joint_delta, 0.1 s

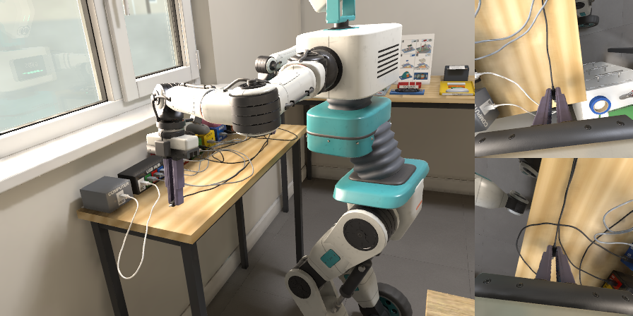R joints 89 28 -94 111 -96 92 -28, 399 -101 35, 5 -11 -99, 93 37 1, 10. L joints 94 106 -96 121 81 -91 112, 279 516 47, -1 12 -99, -99 -12 -1, 10. Torso joints 294. Base. Camera -408 1071 471, 60 -71 -36, -78 -62 -9

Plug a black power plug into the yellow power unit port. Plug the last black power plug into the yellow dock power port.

R520508517503524513423490 L514455548529534443492490 B500500500
